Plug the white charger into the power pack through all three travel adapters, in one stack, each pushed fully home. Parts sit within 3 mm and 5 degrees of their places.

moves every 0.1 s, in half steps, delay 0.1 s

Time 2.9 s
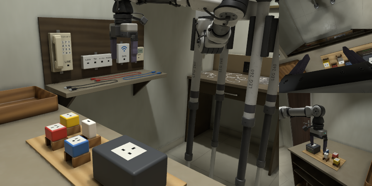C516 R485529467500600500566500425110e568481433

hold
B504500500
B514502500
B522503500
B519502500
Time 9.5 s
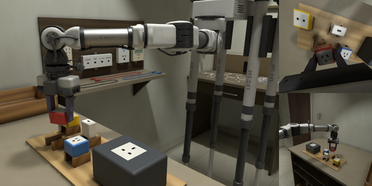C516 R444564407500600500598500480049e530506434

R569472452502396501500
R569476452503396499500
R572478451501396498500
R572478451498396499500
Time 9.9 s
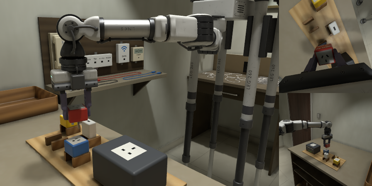C516 R459558396500600501583500556049e543502428

R573480450500396500500
R571484449500396500500
R570486450500396500500
R569488452500396500500e546478496
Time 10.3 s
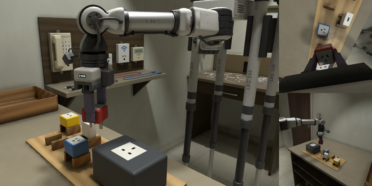C516 R475554385499600500519500598049e555498425

R565490454500398500500
R558492459500402500500
R549496466500416500500
R542498471499436497500
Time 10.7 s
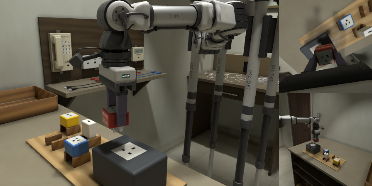C516 R488553375499600500447500585049e565494424

R534502478499464497500
R523506483500486500500
R513508489
R505508496
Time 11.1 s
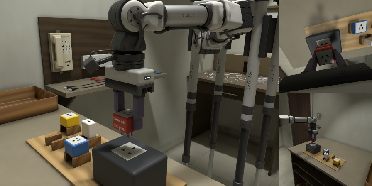C516 R495553371500600500429500570049e568493424

hold
hold
hold
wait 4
R500506500
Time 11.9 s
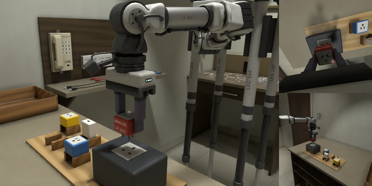C516 R495554370500600500429500571049e569494424

R500514500
R498522499
R498522499
R500520500
